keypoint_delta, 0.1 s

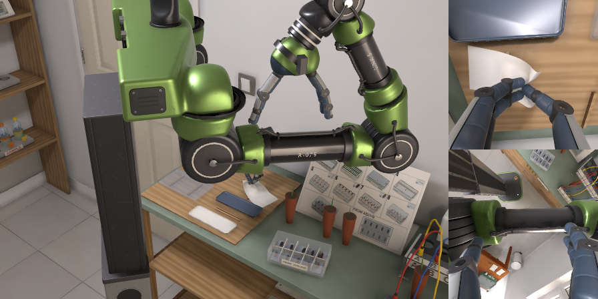R 129 483 894, 0 100 0, 98 0 21, 126, tips 0 -75 146, 12 74 147, -12 74 147. L 103 1213 1689, -2 100 2, -70 -3 72, 0, tips 0 6 144, 12 -6 145, -12 -5 145. Base. Camera 2128, 0 54 84, 100 0 0

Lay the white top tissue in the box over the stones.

R500500500 L503491498t500499499i500502499m500501500 B500500500
